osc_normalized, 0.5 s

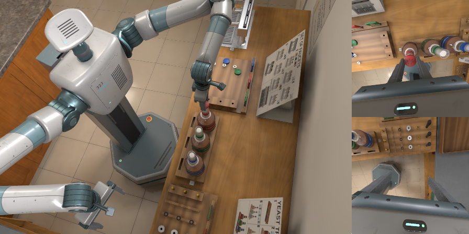R 427 -430 383, 0 0 -100, 0 -100 0, 128. L 489 169 272, 0 0 -100, 26 -97 0, 40. Base. Camera 819 -334 1345, -34 31 -89, 84 52 -14

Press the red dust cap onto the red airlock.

[0.000, 0.000, 0.000, 0.000, 0.000, 0.000, -1.00, -0.006, 0.006, -0.007, 0.000, 0.000, 0.000, 0.53, 0.000, 0.000, 0.000]
